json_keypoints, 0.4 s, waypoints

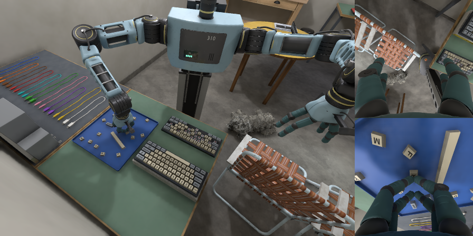R 393 -321 32, -18 -19 -97, 73 -69 0, 0, tips 18 -7 131, 19 7 132, -19 8 131, -19 -6 132. L 496 340 299, 0 0 -100, 0 -100 0, 112, tips 19 66 131, 19 -66 131, -19 -66 131, -19 66 131. Base. Camera 834 -35 688, -64 -4 -77, -13 99 6
{"right": {"points": [415.0, -299.0, 148.3, 386.1, -314.5, 32.5, 400.7, -328.3, 32.4], "thumb": [18.4, -6.6, 131.5], "index": [18.6, 7.3, 131.6], "middle": [-18.6, 8.4, 131.0], "ring": [-18.6, -6.1, 131.5]}, "left": {"points": [496.6, 339.9, 418.6, 496.4, 274.0, 298.7, 496.4, 405.7, 298.6], "thumb": [18.6, 66.1, 131.0], "index": [18.6, -66.1, 131.0], "middle": [-18.6, -66.1, 131.0], "ring": [-18.6, 66.1, 131.0]}, "base": [0.0, 0.0, 0.000]}

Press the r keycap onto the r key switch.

{"right": {"points": [415.9, -297.8, 151.9, 386.8, -313.1, 36.1, 401.2, -327.0, 36.0], "thumb": [18.4, 8.5, 123.5], "index": [18.6, -15.1, 118.7], "middle": [-18.6, -12.5, 119.3], "ring": [-18.6, 16.1, 118.7]}, "left": {"points": [497.0, 339.8, 418.5, 496.7, 273.9, 298.5, 496.7, 405.6, 298.5]}}
